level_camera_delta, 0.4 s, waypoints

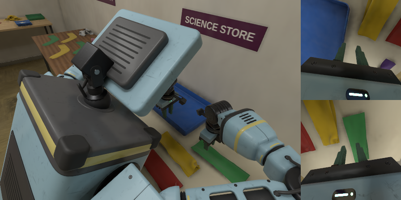R 269 593 453, 11 99 9, 76 -14 64, 30. L 104 595 649, 11 99 8, -77 14 -62, 31. Base. Camera 714, 1 62 79, 100 -2 0

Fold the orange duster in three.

R500500500 L500500500 B501565501
